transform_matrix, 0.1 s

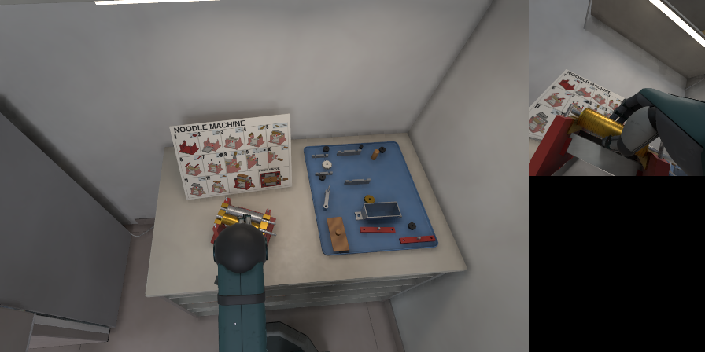R 70 -511 120, 17 -83 -53, -27 -56 78, 29, tips 14 23 124, 23 67 125, 6 67 125. Base. Camera 22 -139 1012, -4 -53 -85, -100 8 0
matrix: 0.949 -0.270 0.166 0.070 -0.014 -0.559 -0.829 -0.511 0.316 0.784 -0.534 0.120; gripper: 0.029; thumb: 0.014 0.023 0.124; index: 0.023 0.067 0.125; middle: 0.006 0.067 0.125
base: 0.000 0.000 0.000

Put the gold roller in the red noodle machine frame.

matrix: 0.951 -0.262 0.161 0.070 -0.011 -0.553 -0.833 -0.511 0.308 0.791 -0.529 0.114; gripper: 0.014; thumb: 0.019 0.064 0.107; index: 0.021 0.045 0.117; middle: 0.005 0.049 0.116
